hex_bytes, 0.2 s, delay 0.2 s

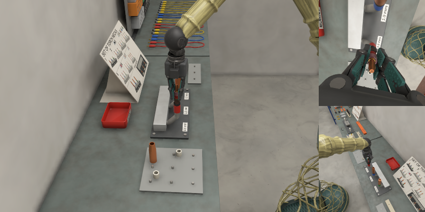R 37 693 1068, 0 100 0, 97 0 -24, 17. Base. Camera 879, -3 58 82, 100 5 0

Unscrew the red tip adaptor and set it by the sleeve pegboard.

7F98047FF7FF7F12ADFFF800800800
